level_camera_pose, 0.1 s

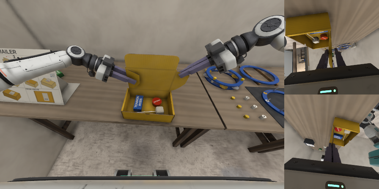R 181 264 354, -73 67 11, -6 10 -99, 2. L -43 317 380, 87 49 2, 1 -5 100, 27. Base. Head 0 49. Camera 1252, 0 75 66, 100 0 0
R545566338427567511494510401002 L489579345587549502501495600027 B500500500 E500500

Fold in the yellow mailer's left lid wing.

R545567337426567508496507400000 L489579345587549503500495600026
